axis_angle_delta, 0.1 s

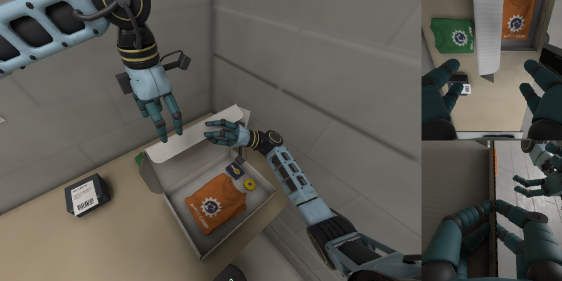R 495 -15 310, 4 95 30, -38 -26 89, 0, tips 19 -4 129, 19 9 131, -19 6 130, -19 -7 130. L 421 96 423, 1 0 -100, -83 -56 0, 83, tips 18 49 131, 19 -49 131, -19 -50 131, -19 49 131. Base. Head -3 49. Camera 131 -4 678, 66 -3 -75, -5 -100 0

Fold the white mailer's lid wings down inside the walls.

right position: -0.1 -0.1 0.4; rotation: -0.61 0.79 0.00 9.3; thumb: 0.0 -0.1 0.0; index: 0.0 0.1 0.0; middle: 0.0 0.1 0.0; ring: 0.0 -0.1 0.0
left position: 0.0 0.0 0.0; gripper: 8.3; thumb: 0.0 0.0 0.0; index: 0.0 0.0 0.0; middle: 0.0 0.0 0.0; ring: 0.0 0.0 0.0
base: 0.0 0.0 0.0
